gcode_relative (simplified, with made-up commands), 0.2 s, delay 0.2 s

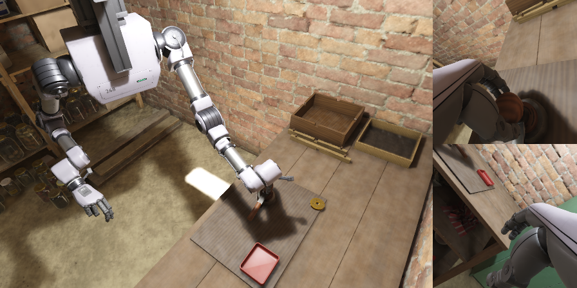R 292 -278 141, 35 -6 -93, 82 51 28, 68, tips 15 5 125, 24 89 126, 5 88 125, -11 40 66, -27 37 60. L 505 359 99, 0 -1 -100, 83 -55 0, 52, tips 14 -13 124, 23 -80 125, 5 -80 125, -12 -42 56, -27 -39 52. Base. Camera 1040 -136 982, -67 34 -66, 51 86 -8

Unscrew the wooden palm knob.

T1 G91 G1 X0.0 Y0.0 Z0.0 A0.0 B0.0 C0.0 S67.9
T2 G91 G1 X0.4 Y-0.3 Z0.3 A0.0 B0.0 C-12.8 S55.2
T2 M100 (thumb) -0.6 -1.6 0.0
T2 M100 (middle) 0.0 1.4 0.1
T2 M100 (ring) 0.2 1.2 4.2
T2 M100 (little) 0.2 0.9 2.1
